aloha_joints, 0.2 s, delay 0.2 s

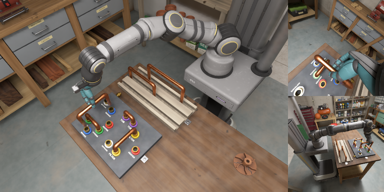R joints -139 -63 -115 46 -68 82 93, 622 -192 144, 19 38 -90, 5 -92 -38, 10, tips 13 27 105, 16 50 105, 2 49 105. Torso joints 534. Base. Camera 748 269 768, -38 -45 -81, -71 70 -6
[-2.420, -1.092, -2.013, 0.801, -1.184, 1.431, 1.620, 0.12, 0.013, 0.027, 0.105, 0.016, 0.050, 0.105, 0.002, 0.049, 0.105, 0.534, 0.000, 0.000, 0.000]

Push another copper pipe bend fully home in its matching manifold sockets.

[-2.408, -1.102, -2.025, 0.842, -1.194, 1.404, 1.673, 0.00, 0.014, 0.045, 0.098, 0.016, 0.039, 0.101, 0.003, 0.042, 0.102, 0.534, 0.000, 0.000, 0.000]
